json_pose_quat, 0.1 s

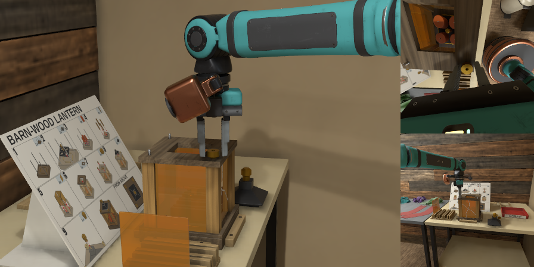R 595 -166 207, 0 -1 -100, -90 -44 0, 33. Camera 160 847 518, 40 -88 -24, -91 -41 -2
{"arm": {"position": [0.595, -0.166, 0.207], "rotation": [0.003, 0.849, -0.528, 0.002], "gripper": 0.033}}

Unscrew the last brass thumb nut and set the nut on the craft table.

{"arm": {"rotation": [0.000, 0.648, -0.762, 0.002]}}
